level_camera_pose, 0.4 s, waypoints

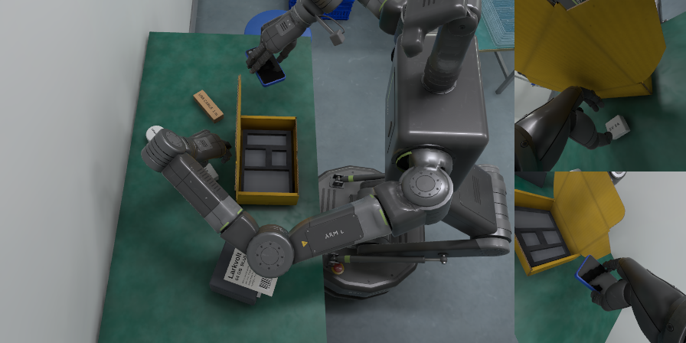R 69 860 740, -8 98 18, -89 1 -46, 63, tips 19 37 124, 22 116 120, 3 114 125, -9 40 66, -21 39 60. L -92 972 491, -7 99 12, -83 1 -56, 50, tips 15 -14 124, 24 -79 125, 6 -79 125, -10 -40 66, -22 -39 60. Base. Camera 1818, 2 90 44, 100 -3 0
R517715435492598518411501454063t500500500i500500500m500500500r500500500l500500500 L477743373493599512417501444050t500500500i500500500m500500500r500500500l500500500 B500500500

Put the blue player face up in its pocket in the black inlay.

R525709411486598513436501424047t500508497i500496502m501496501 Lr500499500l501500500
